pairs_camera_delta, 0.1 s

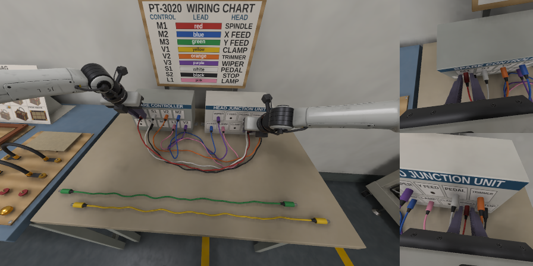R 229 -14 636, -1 10 99, 100 9 0, 22. L -274 -81 619, 3 27 96, 100 4 -5, 22. Base. Head 3 44. Camera 487, 0 -72 -69

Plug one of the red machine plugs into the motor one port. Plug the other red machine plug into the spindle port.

R: position x=+0 y=-2 z=-17 rotation rx=+0.0 ry=+0.2 rz=+0.6 grip=+1 | L: position x=-1 y=+1 z=-19 rotation rx=+0.0 ry=-0.4 rz=+0.0 | base forward=+0 left=+0 turn_left=+0.0
